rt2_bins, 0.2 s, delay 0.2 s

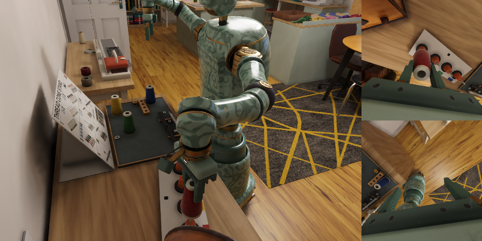R 360 -385 295, 0 0 -100, -34 -94 0, 110. L 437 684 191, 0 0 -100, 24 -97 0, 39. Base. Camera 581 1083 666, -23 -81 -54, -96 26 1

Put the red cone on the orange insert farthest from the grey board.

0 128 128 128 128 128 128 0 128 128 121 130 128 128 252 128 128 128
